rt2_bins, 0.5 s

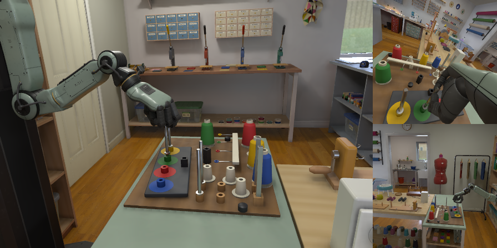R 527 57 1001, 11 18 -98, 96 -27 5, 0, tips 23 43 128, 25 69 130, 9 53 81, -13 51 72. Camera 846 -699 1282, -30 90 -31, 95 30 -4

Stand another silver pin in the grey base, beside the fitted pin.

0 128 128 128 128 128 128 219 128 119 129 127 138 128 128 127 133 128 127 132
